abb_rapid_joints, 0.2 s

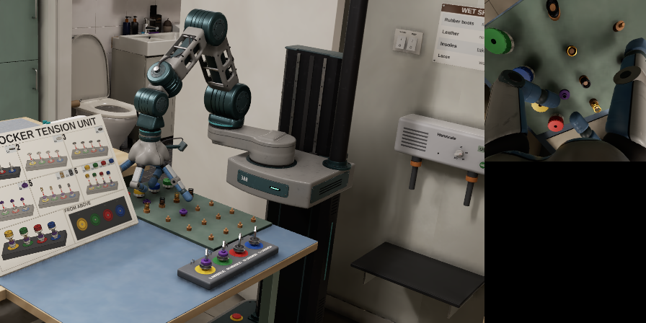R joints 79 -81 23 114 0 43 -14, 449 -149 36, 0 0 -100, 96 28 0, 27, tips 0 -23 128, 124 0 138, 0 23 127, -124 0 138. Torso joints 586. Base. Camera 1753 1059 722, -78 -54 -31, -59 80 9
MoveAbsJ [79.3,-81.3,23.5,113.9,-0.3,42.6,-14.3], vmax, fine, tool0;
g_MoveTo 27.4;
Set_thumb [0.0,-23.4,127.5];
Set_index [123.7,0.0,138.4];
Set_middle [0.0,23.0,127.0];
Set_ring [-123.7,0.0,138.1];
Set_torso [586.3];
Set_base [0.0,0.0,0.0];

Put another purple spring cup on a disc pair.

MoveAbsJ [79.1,-81.0,26.0,114.5,-0.3,39.4,-14.5], vmax, fine, tool0;
Set_thumb [0.0,-23.1,126.8];
Set_index [123.8,0.0,138.0];
Set_middle [0.0,23.2,127.2];
Set_ring [-124.0,0.0,137.8];
